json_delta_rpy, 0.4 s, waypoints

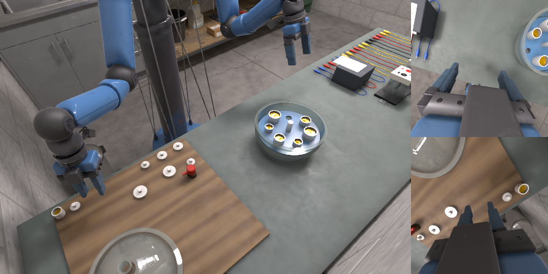R 383 -611 96, 13 -10 -99, -62 -79 0, 38. L 508 209 184, 39 0 -92, 0 -100 0, 94. Base. Camera 850 -601 663, -49 44 -75, 71 70 -5

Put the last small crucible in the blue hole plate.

{"right": {"position": {"x": -61.2, "y": -106.7, "z": -17.2}, "rotation": {"roll": -0.4, "pitch": 0.0, "yaw": -6.0}}, "left": {"position": {"x": 0.0, "y": 0.1, "z": 0.0}}, "base": {"forward": 0.1, "left": 0.1, "turn_left": 0.0}}
